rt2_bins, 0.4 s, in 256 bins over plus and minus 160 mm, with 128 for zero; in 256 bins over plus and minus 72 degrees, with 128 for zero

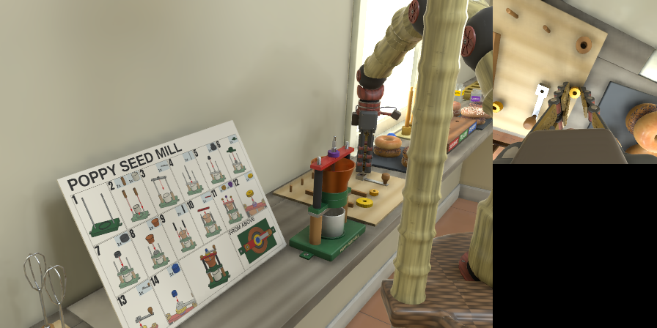R 792 102 29, 0 0 -100, 98 -18 0, 22. Base. Camera -594 388 564, 93 5 -36, 6 -100 -1

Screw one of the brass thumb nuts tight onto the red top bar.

0 99 138 158 128 128 147 229 128 128 128
